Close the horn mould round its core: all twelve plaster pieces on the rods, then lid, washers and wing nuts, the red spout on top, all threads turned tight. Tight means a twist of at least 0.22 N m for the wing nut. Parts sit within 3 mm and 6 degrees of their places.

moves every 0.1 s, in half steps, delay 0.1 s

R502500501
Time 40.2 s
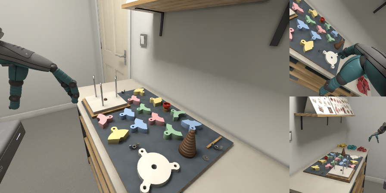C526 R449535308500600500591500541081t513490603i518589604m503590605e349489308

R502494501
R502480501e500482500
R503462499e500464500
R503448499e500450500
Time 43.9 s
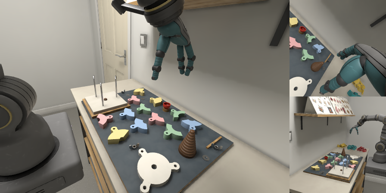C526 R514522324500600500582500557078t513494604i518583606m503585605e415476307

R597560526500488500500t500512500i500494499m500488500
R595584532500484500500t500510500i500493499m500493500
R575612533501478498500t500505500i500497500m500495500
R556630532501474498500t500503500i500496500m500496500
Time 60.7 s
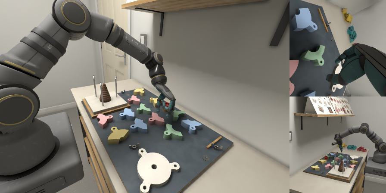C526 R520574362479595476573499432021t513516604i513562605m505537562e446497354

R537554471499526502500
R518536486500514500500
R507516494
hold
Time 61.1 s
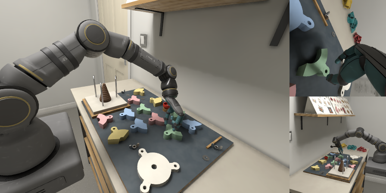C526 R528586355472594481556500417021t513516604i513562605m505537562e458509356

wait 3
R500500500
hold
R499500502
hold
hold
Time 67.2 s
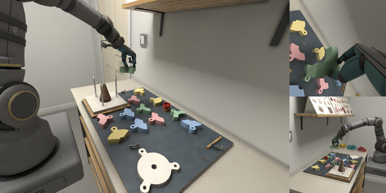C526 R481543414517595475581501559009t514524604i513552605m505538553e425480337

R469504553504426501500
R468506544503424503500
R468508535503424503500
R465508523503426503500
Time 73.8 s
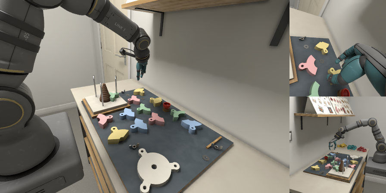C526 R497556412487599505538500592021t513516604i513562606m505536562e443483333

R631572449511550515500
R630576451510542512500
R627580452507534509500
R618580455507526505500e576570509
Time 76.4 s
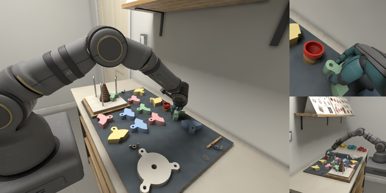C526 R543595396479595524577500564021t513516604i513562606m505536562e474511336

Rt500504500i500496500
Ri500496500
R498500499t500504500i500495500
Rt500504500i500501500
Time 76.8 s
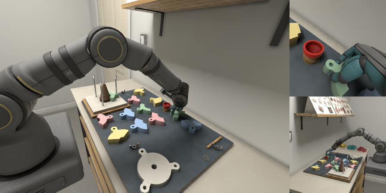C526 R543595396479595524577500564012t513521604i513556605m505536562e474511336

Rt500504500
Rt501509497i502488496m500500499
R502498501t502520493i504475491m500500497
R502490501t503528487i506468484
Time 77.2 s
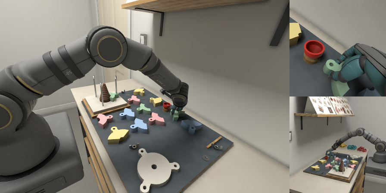C526 R542595396479595524577500564009t513524604i513555605m505536562e474511336

R501478498t503529487i505471485m500500497
R501458498i506471486m500500497
R498438499
R492418503t504529487i505471485m500500497
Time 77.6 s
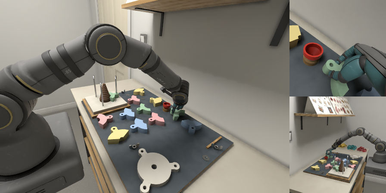C526 R543592395479595524577500564007t513525604i514553605m505537558e473509336

R479408505
R458404510
R436406516498498499500m500500498
R412410524498496499500
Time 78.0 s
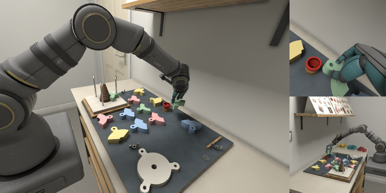C526 R539576397480595525577500564007t513525604i513553605m505537555e466500335

R394414530498494499500
R384418535500494500500m500501499
R382422541498492499500
R384426552498490499500
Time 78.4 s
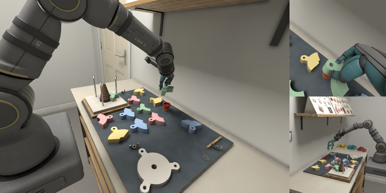C526 R521560402480595524575500566008t513525604i513553605m505537553e451487333

R388430564498488499500
R389436573498486499500
R388446575496486499500
R382456573496484499500
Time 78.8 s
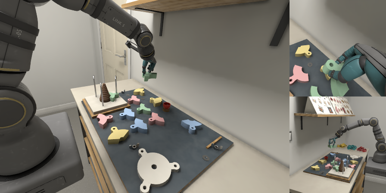C526 R499547413479596521571499571008t513525604i513553605m505538553e438480331

R376468566498482499500
R370482555498482499500
R363492544499482497500
R359502528497480497500
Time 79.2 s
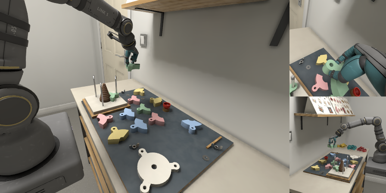C526 R477541425479596517563500578008t513525604i513553605m505538553e431479331

R358508512497480497500
R362516497497478497500
R371522485499480497500
R391528478499482497500
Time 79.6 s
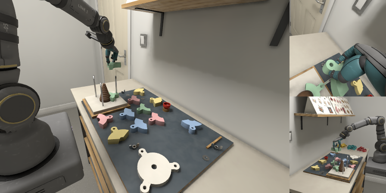C526 R450542429479597513552500585008t513525604i513553605m505538553e425477327

R415532476498486499500
R448530480498490499500
R473526487
R489520494
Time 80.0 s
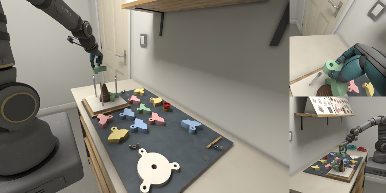C526 R434548425479597510545500589008t513525604i513553605m505538553e422476323

R498514499
hold
R503502499
hold
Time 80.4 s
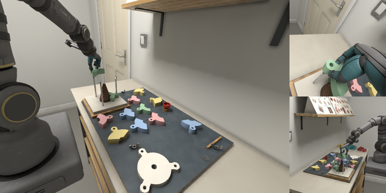C526 R431551425479597510543500590008t513525604i513553605m505538553e422476323

hold
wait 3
R504498500t505529487
hold
hold
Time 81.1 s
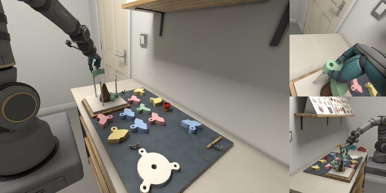C526 R431551425479597510543500590008t513525604i513553605m505538553e422476323

hold
hold
R503502499
R503506499503500499500
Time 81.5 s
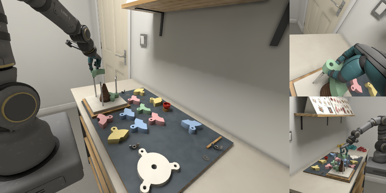C526 R431551425479597510543500590008t514525604i513553605m505538553e422476323

R503512497
R503522497504500501500
R503534499
R503554499
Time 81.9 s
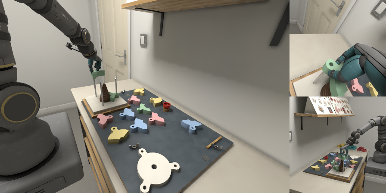C526 R432555424479597512543498590008t514525604i513553605m505538553e422476324

R501572498
R501588498
R500594500
R503590499
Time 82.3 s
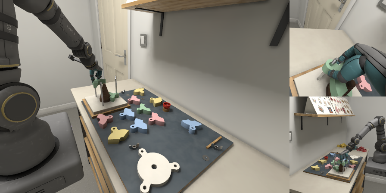C526 R431569425479597512543499590008t514525604i513553605m505538553e423478330

R503578499
R501564498
R501552498
R501538498
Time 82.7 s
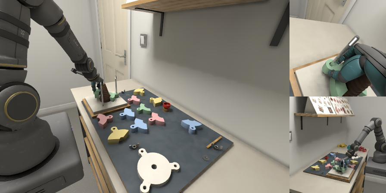C526 R431583425479597512543499590008t514525604i513553605m505538553e425481340

R503526499
R503512499
hold
hold
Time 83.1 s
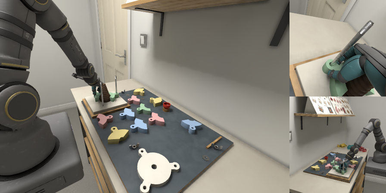C526 R431588425479597512543498590008t515525604i513553605m505538553e425483344

R502498501500494500500
R502496501500490500500
R502498501500490500500
hold
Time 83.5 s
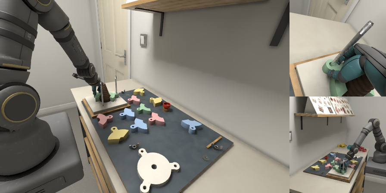C526 R432588425479597511540498592008t515525604i513553605m505538553e427483344

R501500498
hold
Rt502529486
hold
hold
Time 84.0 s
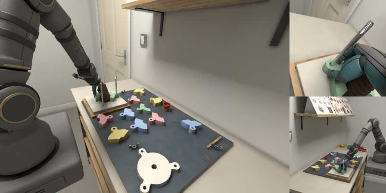C526 R431588425479597511538498592008t515525604i513553605m505538553e429484344

R503500499t501515495i503484494
R503502499t501500500i500499500
R503500499t500499500i499501500
R501496498t500499500i499501500
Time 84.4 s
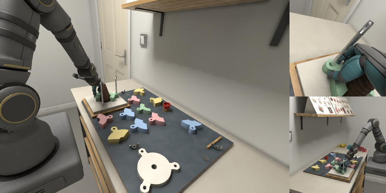C526 R432588425479597511539498592010t515523604i514554605m505538553e429484344

R501486498t500499500i500502500
R501474498t500498500i500502500
R503452499t499493500i500507500m500499503
R502432501t499494500m500499506
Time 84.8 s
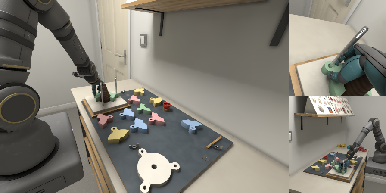C526 R431585424479597511538498592013t514521604i513557606m505538553e428483342

R502410501t499496500i500504500m500499506
R502398501m500500505
R503392499t499500500m500500504
R502392501500500500500
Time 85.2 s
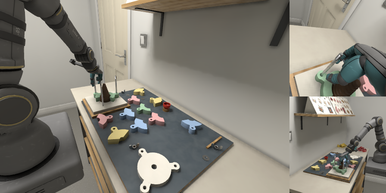C526 R432568425479597511539498592020t513516604i513562606m505536560e428479332

R508394507500504500500
R517396517498508499500
R535404537497520497500
R557414554496534494500
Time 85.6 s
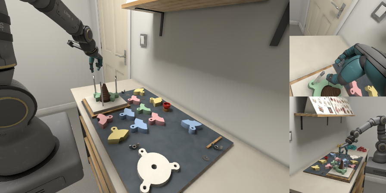C526 R433551426479597511541498591020t513516604i513562606m505536562e424476324

R579426568495550492500
R593436570492560488500
R600450557490568488500e521532585
R601464538489572489500
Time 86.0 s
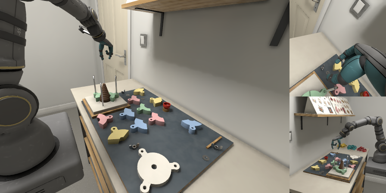C526 R448535439489599511568500573020t513516604i513562606m505536562e428479333

R595482508489572489500
R593500482486574491500
R585522455486574492500
R579540438484574496500
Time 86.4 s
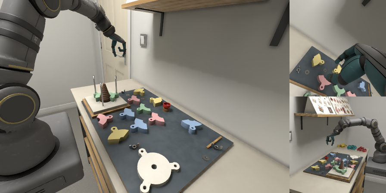C526 R466532439498600506594500534020t513516604i513562606m505536562e431485346

R573558427484574498500
R570570422483574500500
R568586423482574502500
R565598424481574504500
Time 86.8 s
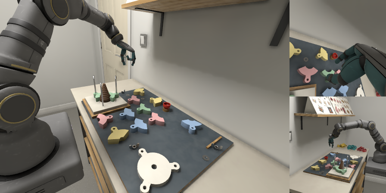C526 R477541428500600498600500494020t513516604i513562606m505536562e433489352

R561610425483572506500
R558616426485572507500
R554620424486570508500
R551620427488566508500
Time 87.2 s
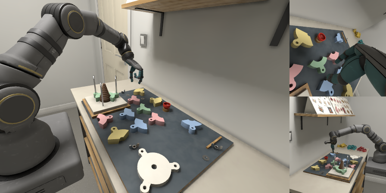C526 R488561414493599489586500449020t513516604i513562606m505536562e439498359

R541608437492554510500
R532592450495542509500
R519564467496526505500
R509540482497514501500
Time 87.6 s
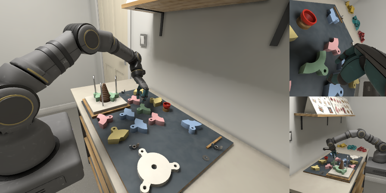C526 R497583401482598487560500420020t513516604i513562606m505536562e448509363

R503518493
hold
hold
hold
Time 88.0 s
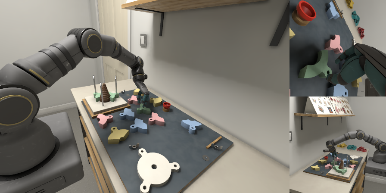C526 R497587400482597487557499418020t513516604i513562606m505536562e450512364

hold
hold
R500498500
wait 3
R501508498
R501516498
R501530498
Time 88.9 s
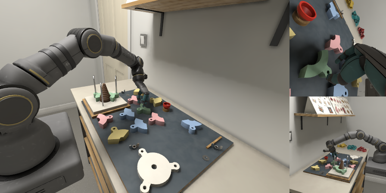C526 R497587400482597487557499418020t513516604i513562606m505536562e449513364

R500536500502500501500
R500534500
R500526500
R501514498
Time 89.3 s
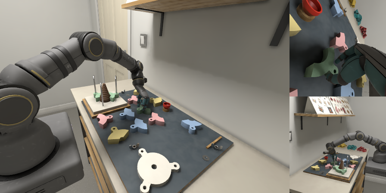C526 R497593400482597487557500418020t513516604i513562606m505536562e450515365

hold
hold
hold
R503502499t500502500i500497500
Rt500505500i500494500
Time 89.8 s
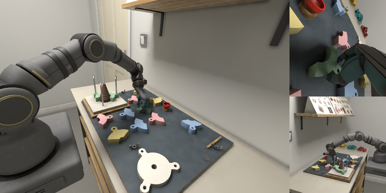C526 R497595400482597488557500418020t513516604i513562606m505536562e450516366

R503502499
Rt500504500i500494499
R501500498t500503500i500494500
Rt500503500i500499500
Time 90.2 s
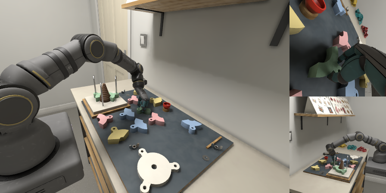C526 R497595400482597488557500418013t513521604i513556605m505536562e450517366

Rt500504500
Rt500505499i501493498
Rt501516495i503480493m500500498
R501498498t503526489i505471486m500500497
R501488498t503529487i505470484
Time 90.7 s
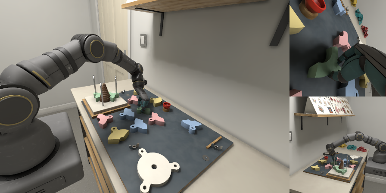C526 R497595400482597488557500418008t513524604i513553605m505536561e450516366

R498474499500498500500t503529487i505470485m500500497
R485450501500490500500
R468428501500480500500i505470485m500500497
R444404502501468498500
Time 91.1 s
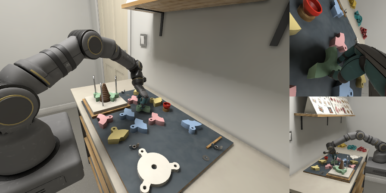C526 R495590401482597487560500420007t513525604i514553605m505536558e449513365

R423390505503456497500e443398448
R404386506503446497500m500500498
R393388506503438497500
R386396508505434498500
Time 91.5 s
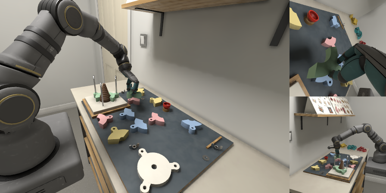C526 R481570402488598485580500440007t513525604i513553605m506537555e439496356

R383406509505430498500m500501498
R381424508505430498500
R386442508504432500500
R404466504504444500500
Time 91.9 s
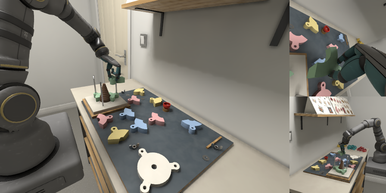C526 R459554403498599485598499481008t513525604i513553605m506537553e427482341

R427484500504458501500
R458498499502474501500
R479502499
R494504498499496502500
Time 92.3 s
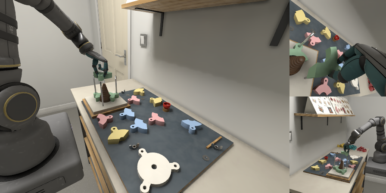C526 R446551404502599487600499507008t513525604i513553605m506538553e422478332

hold
hold
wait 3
R504498500
hold
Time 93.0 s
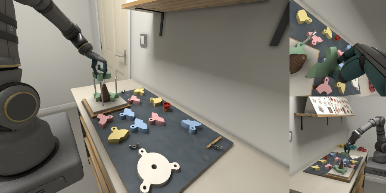C526 R446552404501599486600500508008t513525604i513553605m506538553e422478331

hold
hold
R503500499
R503502499501498498500
R501506498499496497500
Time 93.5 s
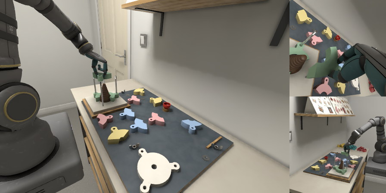C526 R446552404501599486600500508008t513525604i513553605m506538553e422478331

R500510500497496497500
R500516500
R501524498498498499500
R501536498494500498500
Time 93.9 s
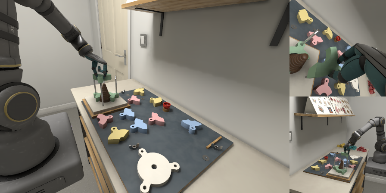C526 R446554404503599485600498510008t513525604i513553605m506538553e422478332

R503548499490500498500
R502562501487500499500
R502576501489500500500
R503584499
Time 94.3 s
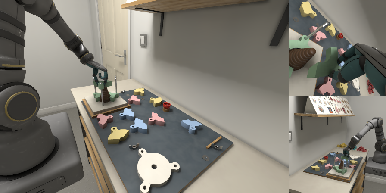C526 R446564404504598479599498510008t513525604i513552605m506538553e423480338

R503584499
R503568499
R501548498
R501524496
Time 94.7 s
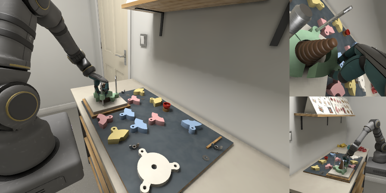C526 R446579404504597477599498510008t513525604i513552605m506538553e424485346

hold
R503500499500500500500
hold
hold
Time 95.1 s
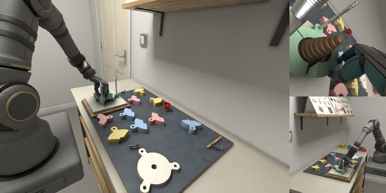C526 R446581404504597477599498510008t513524604i513552605m506538553e424486348

R501502498
R501508498
R503522499
R503532499500498500500
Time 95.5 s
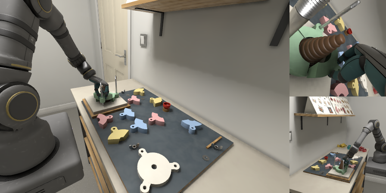C526 R446581404504597477599498510008t513524604i513552605m506538553e424486348

R503534497
R501526496
R501514496
hold
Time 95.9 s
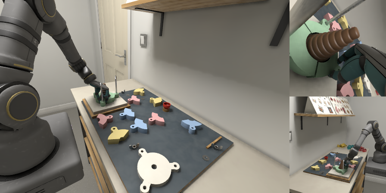C526 R446588404504597477599498511008t513524604i513552605m506538553e424488352

R503500499
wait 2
R503502499t502516495i503484494
Rt500501500i500500501
R503500499t500499500i500501500
R503496499t500499500i499501500
R503488499t500499499i500501499
R501474498t500498500i500502500
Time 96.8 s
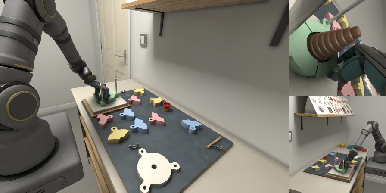C526 R446588404504597477599498511012t513522604i513554606m506538553e424488352

R501452498t500493500i500508500m500499503
R501432498m500499506
R503410499t500497500m500499506
R503398499m500500505
